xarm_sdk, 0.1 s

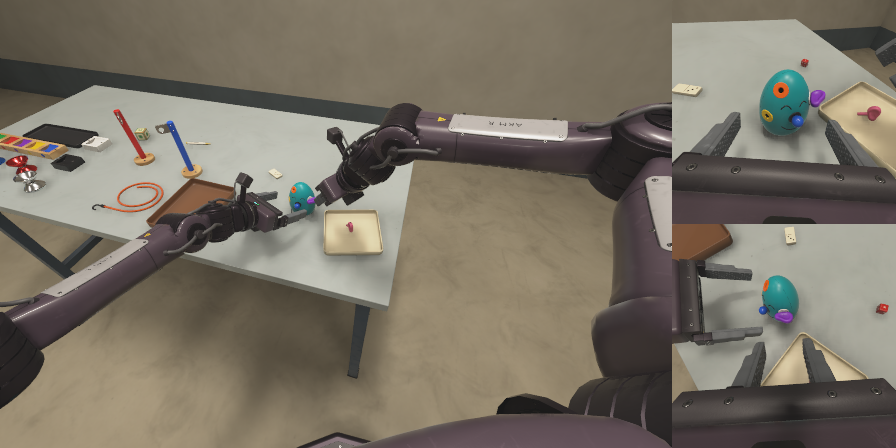R 628 -159 926, 55 25 -80, 41 -91 0, 42. L 696 -67 862, 49 -76 -41, -84 -54 -1, 100. Camera 133 -25 1385, 65 -20 -74, -30 -95 0
right.set_servo_cartesian([627.7, -159.4, 926.0, 179.8, -37.2, 24.6])
right.set_gripper_position(328)
left.set_servo_cartesian([695.7, -67.0, 862.2, -179.2, -65.5, -58.0])
left.set_gripper_position(770)

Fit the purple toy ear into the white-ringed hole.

right.set_servo_cartesian([613.0, -165.7, 941.4, 179.9, -36.9, 24.5])
left.set_servo_cartesian([678.0, -39.8, 883.5, -179.6, -65.5, -58.0])
